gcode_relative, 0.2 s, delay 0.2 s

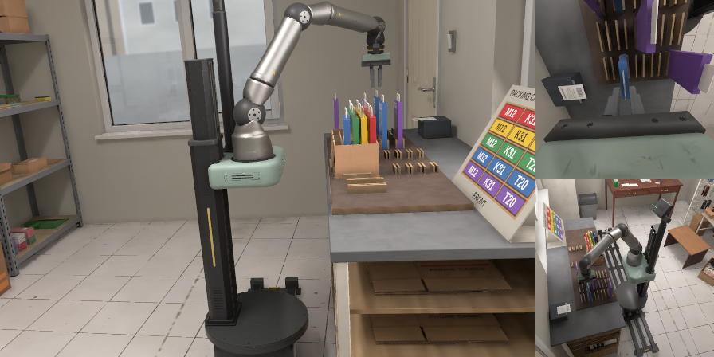R 515 312 1098, 0 0 -100, -100 -1 0, 16. Base. Camera 317 -1680 1251, -13 96 -25, 99 12 -7

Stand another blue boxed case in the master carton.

G91 G1 X0.3 Y-0.9 Z-9.9
